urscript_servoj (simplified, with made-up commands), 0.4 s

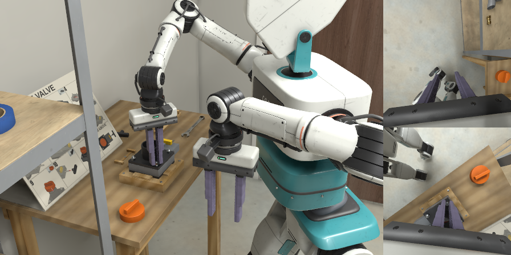R joints 127 34 -126 110 115 -69 143, 419 -158 90, 0 0 -100, 99 15 0, 12. L joints 143 56 -122 127 -59 86 -64, 330 230 169, 0 0 -100, 81 -58 0, 50. Torso joints 321. Base. Camera 583 1008 804, -20 -86 -46, -97 24 -2
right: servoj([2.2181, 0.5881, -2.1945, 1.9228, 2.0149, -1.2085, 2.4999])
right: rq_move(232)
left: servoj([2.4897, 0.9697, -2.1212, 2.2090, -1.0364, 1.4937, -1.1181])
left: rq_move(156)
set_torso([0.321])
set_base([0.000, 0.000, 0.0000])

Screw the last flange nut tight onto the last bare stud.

right: servoj([2.2182, 0.5872, -2.1982, 1.9227, 2.0154, -1.2048, 2.5348])
right: rq_move(212)
left: servoj([2.4893, 0.9689, -2.1214, 2.2086, -1.0364, 1.4934, -1.1182])
set_base([0.000, 0.000, -0.0002])
